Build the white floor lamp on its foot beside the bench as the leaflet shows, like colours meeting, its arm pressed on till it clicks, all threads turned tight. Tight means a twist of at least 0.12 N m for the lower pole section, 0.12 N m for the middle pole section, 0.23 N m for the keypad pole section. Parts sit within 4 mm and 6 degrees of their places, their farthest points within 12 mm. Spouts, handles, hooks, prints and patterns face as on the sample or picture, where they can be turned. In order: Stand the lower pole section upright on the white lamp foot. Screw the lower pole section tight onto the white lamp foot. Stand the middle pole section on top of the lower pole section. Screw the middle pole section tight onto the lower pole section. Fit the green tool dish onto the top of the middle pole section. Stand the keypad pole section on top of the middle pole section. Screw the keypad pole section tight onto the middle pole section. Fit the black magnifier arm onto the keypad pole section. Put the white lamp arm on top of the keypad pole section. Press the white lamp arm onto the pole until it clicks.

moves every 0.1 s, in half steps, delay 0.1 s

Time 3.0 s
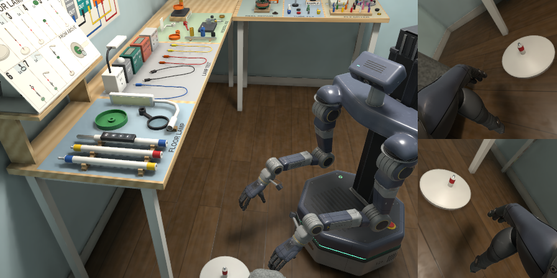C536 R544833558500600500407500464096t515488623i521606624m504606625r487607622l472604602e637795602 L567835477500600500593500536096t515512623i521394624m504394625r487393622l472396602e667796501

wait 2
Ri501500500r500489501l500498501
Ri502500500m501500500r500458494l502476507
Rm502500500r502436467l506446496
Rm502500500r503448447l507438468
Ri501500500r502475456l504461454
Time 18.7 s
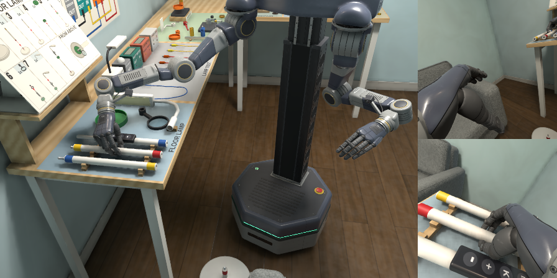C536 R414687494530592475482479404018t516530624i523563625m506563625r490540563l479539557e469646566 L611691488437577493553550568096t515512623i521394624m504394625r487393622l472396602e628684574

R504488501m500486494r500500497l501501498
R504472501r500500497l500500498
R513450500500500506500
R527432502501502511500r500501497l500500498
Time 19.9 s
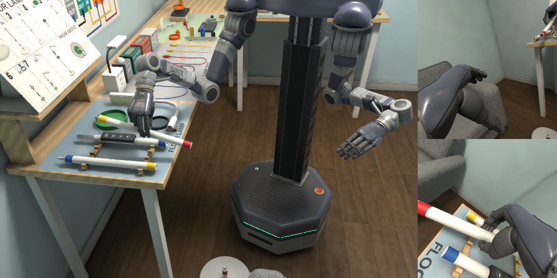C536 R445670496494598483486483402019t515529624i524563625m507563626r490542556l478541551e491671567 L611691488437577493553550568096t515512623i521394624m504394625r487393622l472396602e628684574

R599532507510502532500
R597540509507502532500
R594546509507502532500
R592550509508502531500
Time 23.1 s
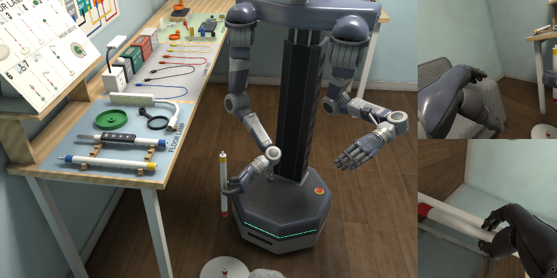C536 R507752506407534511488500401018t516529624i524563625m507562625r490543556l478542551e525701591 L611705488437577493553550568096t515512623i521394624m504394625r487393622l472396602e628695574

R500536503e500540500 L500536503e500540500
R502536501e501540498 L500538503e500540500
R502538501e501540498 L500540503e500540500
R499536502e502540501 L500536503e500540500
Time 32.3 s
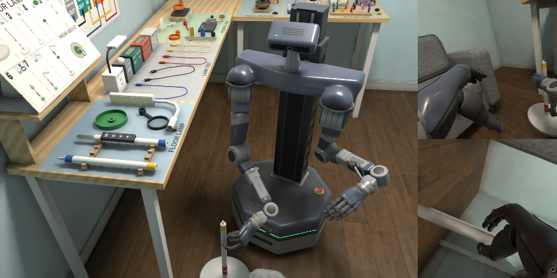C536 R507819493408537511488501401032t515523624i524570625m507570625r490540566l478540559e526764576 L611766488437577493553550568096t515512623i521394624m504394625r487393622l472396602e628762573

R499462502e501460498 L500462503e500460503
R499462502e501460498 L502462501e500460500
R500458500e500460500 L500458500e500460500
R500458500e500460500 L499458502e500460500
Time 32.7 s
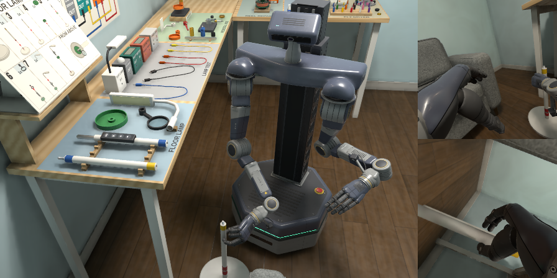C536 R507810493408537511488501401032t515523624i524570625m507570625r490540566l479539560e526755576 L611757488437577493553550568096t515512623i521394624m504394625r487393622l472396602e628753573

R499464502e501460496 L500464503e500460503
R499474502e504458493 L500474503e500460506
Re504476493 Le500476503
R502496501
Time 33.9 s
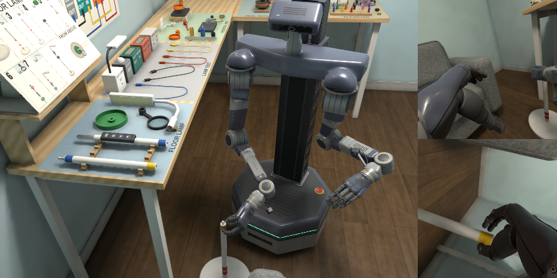C536 R506794494414551505495502400032t515523624i524570625m507570625r490540566l479539560e524748586 L611750488437577493553550568096t515512623i521394624m504394625r487393622l472396602e628743574

R489486504499486467500
R496494502499486467500
R496494502501486467500
R495494503501486467500
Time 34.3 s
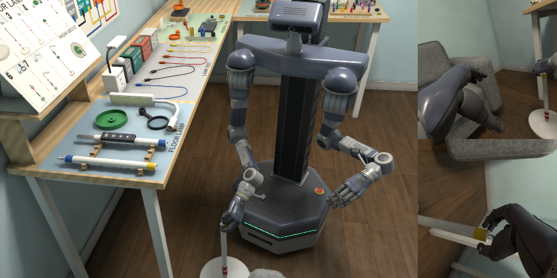C536 R504792494430571497506501400032t515523624i524570625m507570625r490540566l479539560e525749598 L611750488437577493553550568096t515512623i521394624m504394625r487393622l472396602e628743574

R496496502501486467500
R496496502504486467500
R496496502507484467500
R494496500507484467500
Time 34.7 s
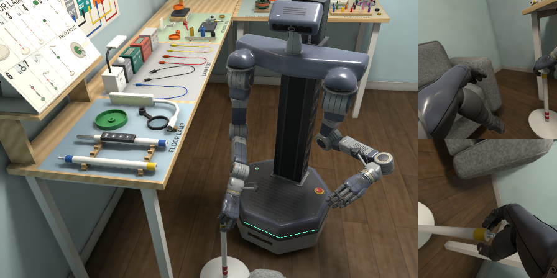C536 R504791494451587492517501401032t515523624i524570625m507570625r490540566l479539560e527749601 L611750488437577493553550568096t515512623i521394624m504394625r487393622l472396602e628743574

R496496499507486467500
R497498500507486467500
R497498500509486468500
R497498500510486469500
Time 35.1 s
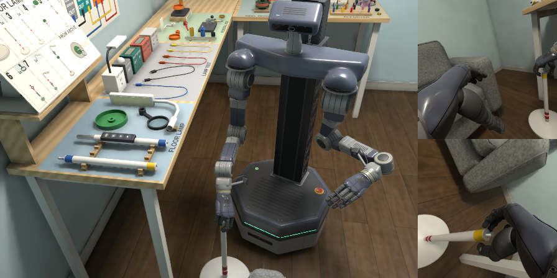C536 R504792494475597493528500404032t515523624i524570625m507570625r490540566l479539560e525749597 L611750488437577493553550568096t515512623i521394624m504394625r487393622l472396602e628743574

R496498499510486469500
R496498499510488472500
R497498500508484478500
R499498502505454488500
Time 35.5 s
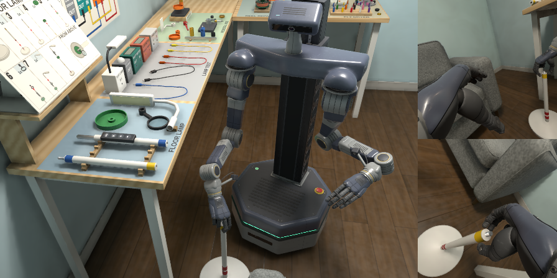C536 R504791494497600499538500408032t515523624i524570625m507570625r490540566l479539560e519748590 L611750488437577493553550568096t515512623i521394624m504394625r487393622l472396602e628743574

R499498502503422497500
R500498500500408500500 L500498500
R500498500500412500500
R502498501500444500500
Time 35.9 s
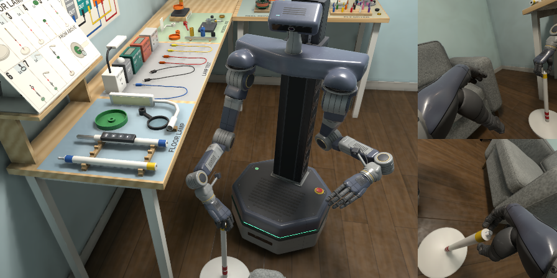C536 R504791494500600500583500444032t515523624i524570625m507570625r490540566l479539560e508743578 L611750488437577493553550568096t515512623i521394624m504394625r487393622l472396602e628743574

hold
hold
hold
R499500502t500504500i500497500m500496500
R499502502
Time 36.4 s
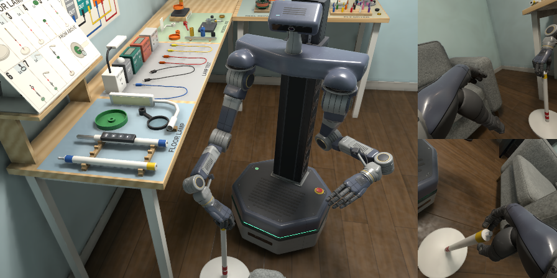C536 R504791494500600500591500458032t515523624i524570625m507570625r490540566l479539560e504739572 L611750488437577493553550568096t515512623i521394624m504394625r487393622l472396602e628743574

R499502502t499504500m500496500
R500502500t499504500i500497500m500496500
R502502501m500496500
R500502503t500504500i500497500m500496500
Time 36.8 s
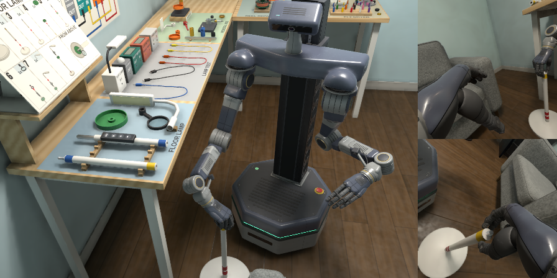C536 R504792494500600500591500458024t515528624i524567625m507566625r490540566l479539560e504739572 L611750488437577493553550568096t515512623i521394624m504394625r487393622l472396602e628743574

Rt500499500i500497500m500501500
R499502502500504500500i500497501
R500502500500526500500t501504499i499500500m499497499
R500500500500552500500t501513497i499496499m499493498r500500498l500500498
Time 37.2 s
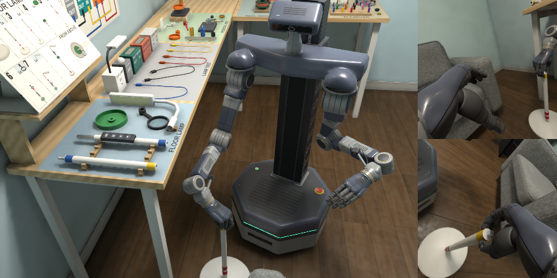C536 R504792494500600500590500457022t515528624i524564625m507565625r490540566l479539560e504740573 L611750488437577493553550568096t515512623i521394624m504394625r487393622l472396602e628743574

R500500503500576500500i499496498r500500497l501500497
R500498503499594502500t501513497i500494498m500493498
R502498501499600502500t501514496i499493498r500500497l501501497
R500500500500598500500t501516495i499492498m500491497r500500497
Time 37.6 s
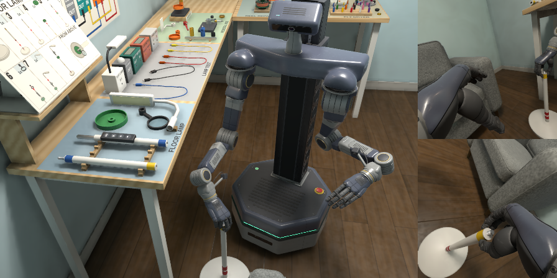C536 R504793494500600500554500416018t515531624i524565625m506564625r490540563l479539557e514746585 L611750488437577493553550568096t515512623i521394624m504394625r487393622l472396602e628743574

R500498500500594500500t501518494i499491497m500490496l500500498
R500498500500590500500t502519493r500500497l500500498e541506526
R500498500500588500500l500500498
R500498500500588500500r500501497l500501498e525500495
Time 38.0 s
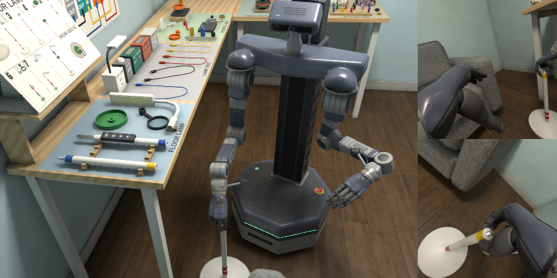C536 R504793494500600500485501401017t515531624i524564625m507563625r490540560l479539555e525749594 L611750488437577493553550568096t515512623i521394624m504394625r487393622l472396602e628743574

R498498499499590502500e526498478
R500498500500596500500
R500498500500600500500t501520493r500501499l500501498
R498498499502602501500
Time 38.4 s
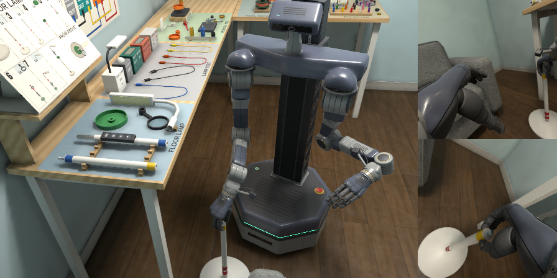C536 R504793494501600500425501433017t515531624i524563625m507562625r490541558l479540553e530749591 L611750488437577493553550568096t515512623i521394624m504394625r487393622l472396602e628743574

R498498499502602501500
R497498500502602501500i498493498r499501499
R497498500502602501500
R497498500501602498500
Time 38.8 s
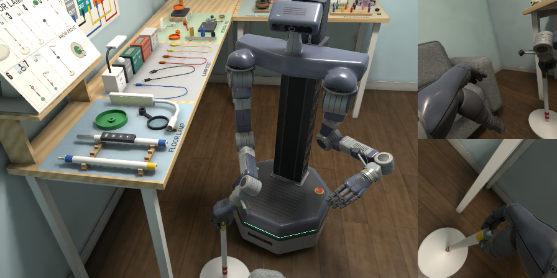C536 R504793494500600499400500504017t514530624i524563624m507562625r490542557l478541551e533744572 L611750488437577493553550568096t515512623i521394624m504394625r487393622l472396602e628743574

R496498502501602498500
R496498502501602498500
R496498502503594500500
R497498503503578500500
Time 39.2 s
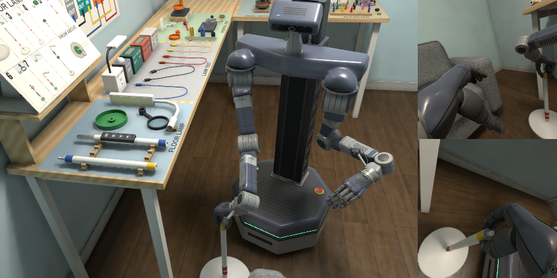C536 R504793494500600499432501573017t514531624i523563625m507563625r490542556l478541551e535730550 L611750488437577493553550568096t515512623i521394624m504394625r487393622l472396602e628743574

R497496503501556498500
R497496503501528498500
Rt502514496i499496499m499493497r500501499l500501500
hold
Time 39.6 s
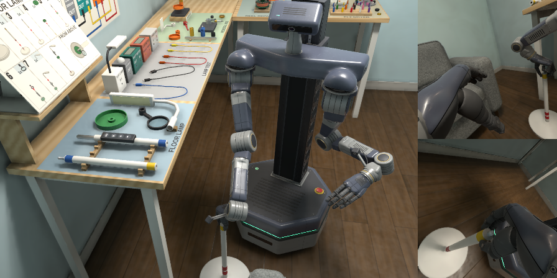C536 R504793494500600500468500595017t514531624i523563625m507563625r490542556l478541551e528717539 L611750488437577493553550568096t515512623i521394624m504394625r487393622l472396602e628743574

hold
Rt501508498i500497499m500496498
R497496503498496499500t500501500i500499500m501500500l500499500
R497496503498474499500t500499500i500501500m501502500r500499500
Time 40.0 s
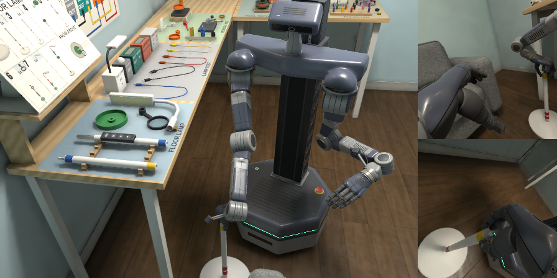C536 R504793494500600501468499595018t514530624i523564625m506563625r490543556l478542551e528717539 L611750488437577493553550568096t515512623i521394624m504394625r487393622l472396602e628743574

R497496503500446500500t500498500i500503500m500503500
R499498502499422502500t500498499i500504500m500503500
R499498502499408502500i500502500
R502498501500402500500e515572594
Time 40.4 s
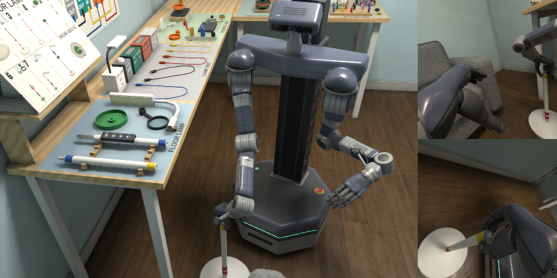C536 R504792494500600500435500576024t514527624i523566625m506565625r490542556l478541551e534729549 L611750488437577493553550568096t515512623i521394624m504394625r487393622l472396602e628743574

R502498501500400500500
R500498500500400500500
R500498500500400500500
R499498502500400500500m500501500r500500502l501500501
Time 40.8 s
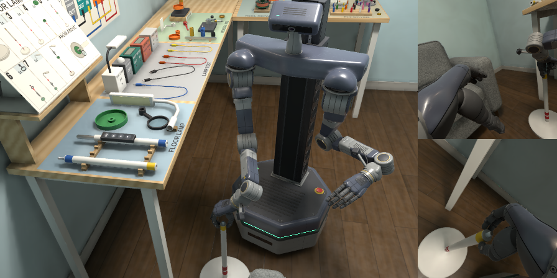C536 R504792494500600500401500510026t514526623i523567625m506566625r490542556l478541551e534743570 L611750488437577493553550568096t515512623i521394624m504394625r487393622l472396602e628743574

R499498502500400500500
R500498500498402499500t500500501i500501500m500501500r500500503l501499503
R500498500497404500500t501499501m500501500r500499502
R499498502497408500500r500499506l501498505
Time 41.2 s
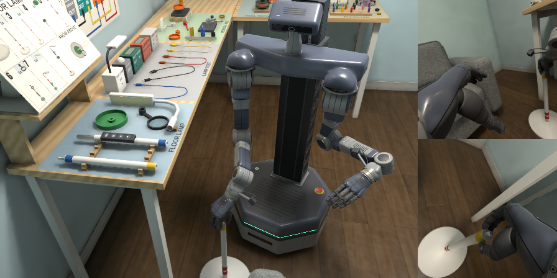C536 R504792494500600501421501438026t514526624i523567625m506567625r490542558l478541552e530749589 L611750488437577493553550568096t515512623i521394624m504394625r487393622l472396602e628743574

R499498502500412500500r500499505l500500504e482502521
R497498500500414500500l500499503e472498505
R496498502498414499500r500500502l500500502
R499498502498410499500r500500502
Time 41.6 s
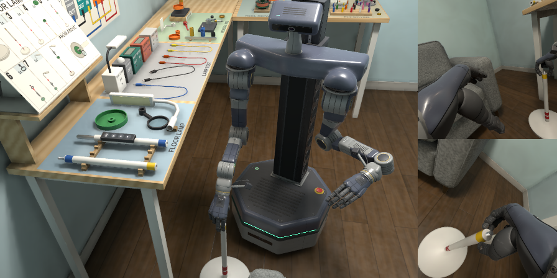C536 R504792494500600501478501402028t515525624i523568625m506568625r490541563l478540557e526749594 L611750488437577493553550568096t515512623i521394624m504394625r487393622l472396602e628743574

R500500500500404500500r500500502l501500502
R498498499500400500500e445484441
R499496502500400500500
R497498503500406500500
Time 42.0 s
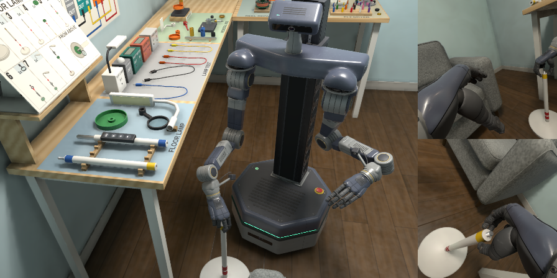C536 R504792494500600500548500412028t515525624i523568625m506568625r490541566l479539559e518747585 L611750488437577493553550568096t515512623i521394624m504394625r487393622l472396602e628743574

R499498502500420500500
R500496500501442498500
R502498501501470498500
hold
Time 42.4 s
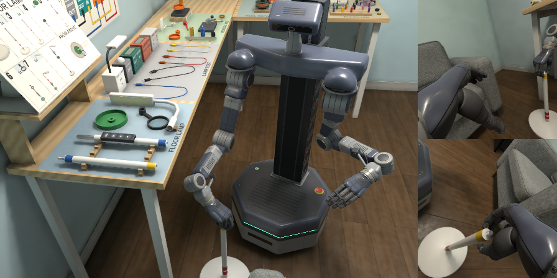C536 R504792494500600500589500455028t515525624i523568625m506568625r490541566l479539559e507741572 L611750488437577493553550568096t515512623i521394624m504394625r487393622l472396602e628743574

hold
hold
Rt500505500i500496500m500495500
R500502500
Rt500505500m500495500
